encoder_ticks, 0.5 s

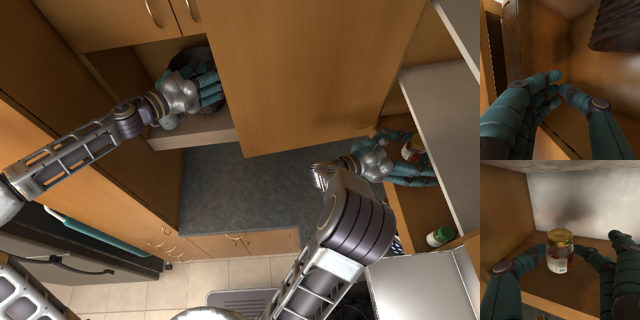R joints 23 27 -4 115 50 -73 57, 636 -786 1433, 28 -95 -17, -96 -28 0, 61, tips 0 -46 231, 37 124 233, 0 43 235, -37 124 232. L joints 16 29 47 99 -124 -2 -6, 857 -160 1712, 67 -70 -24, 72 69 0, 0, tips 0 11 232, 37 -7 234, 0 -14 235, -37 -8 234. Torso joints 361. Camera 130 -309 2390, 48 12 -87, -4 -99 -16
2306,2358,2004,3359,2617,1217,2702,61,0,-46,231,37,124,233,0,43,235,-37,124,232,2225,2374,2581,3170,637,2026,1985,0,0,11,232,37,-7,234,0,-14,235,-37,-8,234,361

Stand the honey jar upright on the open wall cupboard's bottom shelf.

2312,2377,2000,3359,2601,1212,2724,46,0,-17,223,37,124,233,0,1,221,-37,124,232,2225,2374,2580,3169,637,2025,1984,0,0,10,231,37,-8,234,0,-13,234,-37,-8,235,361
